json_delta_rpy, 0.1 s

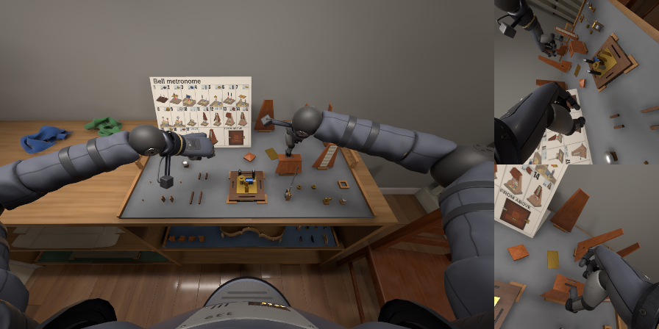R 592 -150 956, 0 1 -100, 99 -17 0, 30, tips 16 16 107, 16 78 108, 6 44 74, -10 40 66, -22 39 60. L 532 152 966, 48 13 -87, -26 96 0, 7, tips 15 -31 124, 15 -63 125, 6 -44 74, -10 -40 66, -21 -39 60. Base. Head 0 50. Camera 127 0 1410, 64 0 -77, 0 -100 0

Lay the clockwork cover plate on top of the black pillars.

{"right": {"position": {"x": 7.8, "y": 3.4, "z": -9.0}, "rotation": {"roll": 0.2, "pitch": -0.3, "yaw": -6.0}}}
